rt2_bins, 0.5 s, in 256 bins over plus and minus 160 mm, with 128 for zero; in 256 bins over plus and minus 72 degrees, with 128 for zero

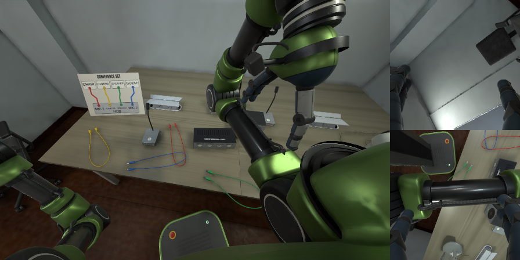R 252 -227 1278, -3 0 -100, 100 1 -3, 126, tips 0 -73 146, 12 72 147, -12 72 147. L 570 629 1125, 82 57 4, -39 60 -70, 126, tips 0 75 145, 12 -74 147, -12 -74 147. Base. Camera 106 -21 1476, 60 -18 -78, -28 -96 0

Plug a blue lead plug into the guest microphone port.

0 139 153 110 139 190 139 87 128 143 128 128 113 128 128 113 128 128 128 128 128 128 128 0 128 128 128 128 128 128 128 128 128 128 128 128
